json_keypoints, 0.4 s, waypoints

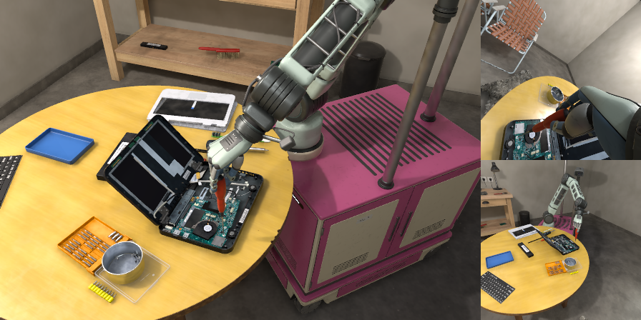R 697 307 942, 9 -7 -99, 99 9 8, 3, tips 14 33 104, 16 62 108, 5 34 54, -8 32 49, -18 32 45. Camera 917 862 1523, -32 -68 -66, -91 42 0
{"arm": {"points": [685.8, 316.1, 1061.0, 685.2, 306.2, 940.8, 707.8, 308.3, 942.7], "thumb": [13.9, 32.6, 104.1], "index": [15.9, 61.6, 107.8], "middle": [4.9, 34.3, 53.9], "ring": [-8.1, 31.8, 49.4], "little": [-17.6, 32.0, 45.4]}}

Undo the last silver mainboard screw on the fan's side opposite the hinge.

{"arm": {"points": [684.9, 307.0, 1059.1, 689.2, 299.1, 939.0, 705.7, 310.3, 940.5], "thumb": [14.8, 44.8, 99.5], "index": [16.2, 47.7, 105.5], "ring": [-8.3, 31.7, 49.7], "little": [-17.9, 32.0, 46.3]}}
